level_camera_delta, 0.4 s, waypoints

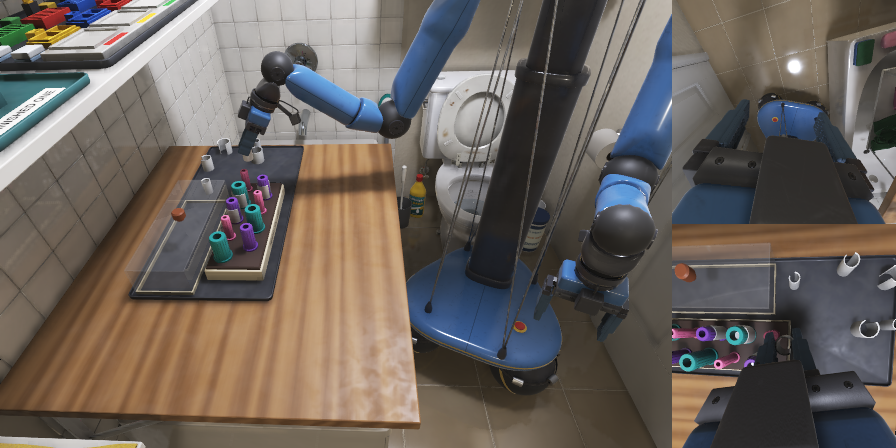R -261 525 922, -50 87 -7, -14 0 99, 25. L 401 628 432, 0 100 0, -89 0 46, 94. Camera 683, -3 66 75, 100 4 0

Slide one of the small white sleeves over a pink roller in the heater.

R497498493500535500497 L500500500500500500500
